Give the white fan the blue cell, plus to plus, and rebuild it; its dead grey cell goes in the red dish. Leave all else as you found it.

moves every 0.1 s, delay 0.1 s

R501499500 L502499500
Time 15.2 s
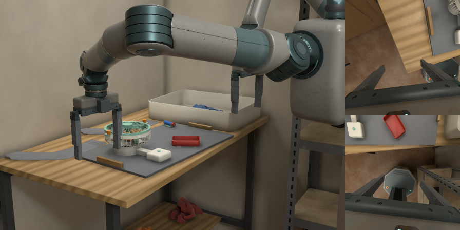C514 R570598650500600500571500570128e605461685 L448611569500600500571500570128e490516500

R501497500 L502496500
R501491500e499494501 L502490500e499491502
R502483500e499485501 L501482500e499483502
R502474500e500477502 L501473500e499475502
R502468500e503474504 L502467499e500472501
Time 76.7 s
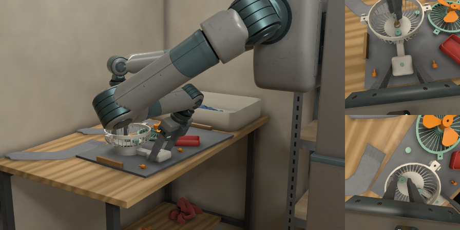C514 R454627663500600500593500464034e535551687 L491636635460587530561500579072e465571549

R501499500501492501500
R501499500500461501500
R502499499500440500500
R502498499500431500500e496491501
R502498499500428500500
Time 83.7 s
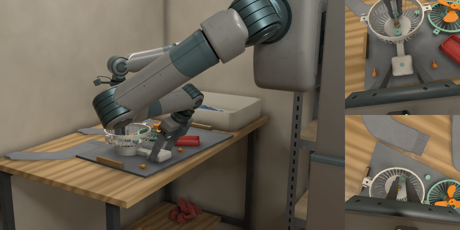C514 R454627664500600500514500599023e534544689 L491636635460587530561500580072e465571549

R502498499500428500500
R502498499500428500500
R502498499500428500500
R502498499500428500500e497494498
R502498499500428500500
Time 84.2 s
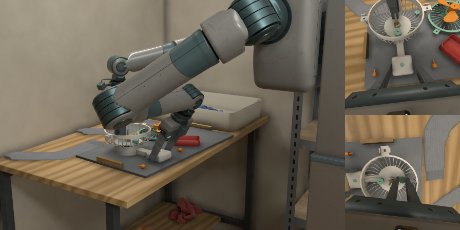C514 R453627664500600500421500561023e533541689 L491636635460587530561500580072e465571549

R502498499500428500500
R502498499500428500500
R502498499500428500500e497495498
R502498499500428500500
R502498499500428500500
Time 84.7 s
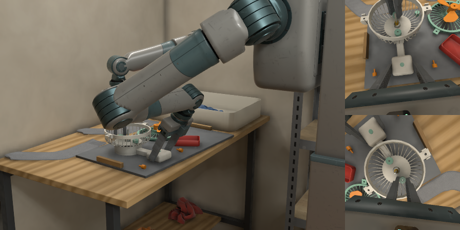C514 R453627664500600500408500461023e533539690 L491636635460587530561500579072e465571549

R502498499500428500500
R502498499500428500500e496496497
R502498499500428500500
R502498499500442500500
R502498499500465500500
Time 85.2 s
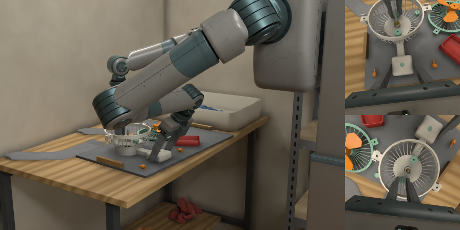C514 R453627664500600500479500402023e532538690 L491636635460587530561500579072e465571549

hold
hold
hold
hold
R502498499500524500510
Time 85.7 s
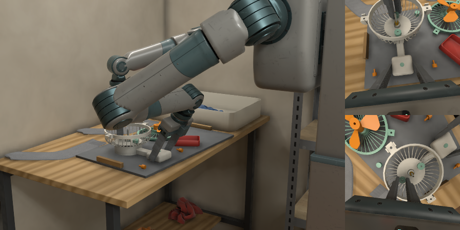C514 R453627664500600500509500400023e532538690 L491636635460587530561500579072e465571549

R502498499500547500500e497502496
R502498500500565500500
R501499500500570500500
R501499500500572500500e499505496
R501500500500572500500
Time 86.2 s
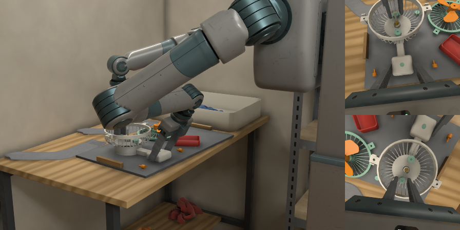C514 R454626663500600500440500420033e533539690 L491636635460587530561500579072e465571549

R502499500500572500500
R502500500500572500500e499506496
R501499500500572500500
R501499500500572500500
R501499500500572500500e500503497
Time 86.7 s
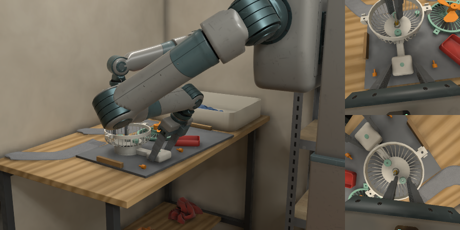C514 R454627663500600500400500503033e533540689 L491636635460587530561500579072e465571549

R502499500500572500500
R502499500500572500500
R502499500500572500500
R501499500500572500500e500506496
R501499500500572500500
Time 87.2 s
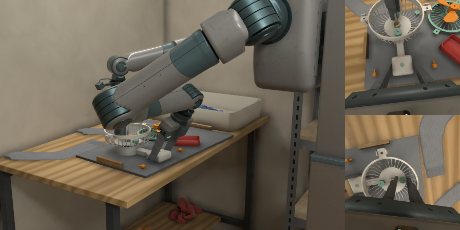C514 R454627663500600500453500588033e533543689 L491636635460587530561500579072e465571549

R501499500500572500500
R501499500500572500500
R501499500500572500500e500506496
R502499500500572500500
R502499500500572500500
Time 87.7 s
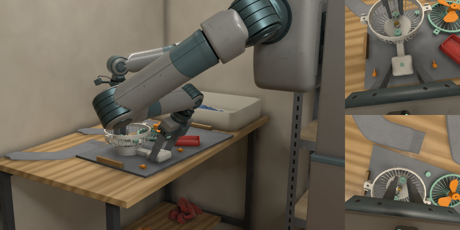C514 R454627663500600500555500584033e534546688 L491636635460587530561500579072e464571549

R502499500500572500500
R501499500500572500500e501507495
R501499499500572500500
R501499500501570501500
R501499500500553501500
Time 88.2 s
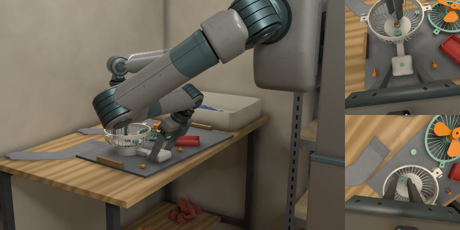C514 R453627663500600500599500483033e535549687 L491636635460587530561500579072e465571549

R502499500500528500481
R502499500500492500500e498497499
R502499499500461500500
R502499499500440500500
R502499499500431500500e496491500
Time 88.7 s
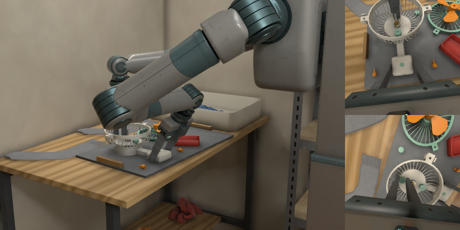C514 R453627664500600500597500475024e535549688 L491636635460587530561500579072e465571549

R502499499500428500500
R502499499500428500500
R502499499500428500500
R502499499500428500500e495491499
R502499499500428500500
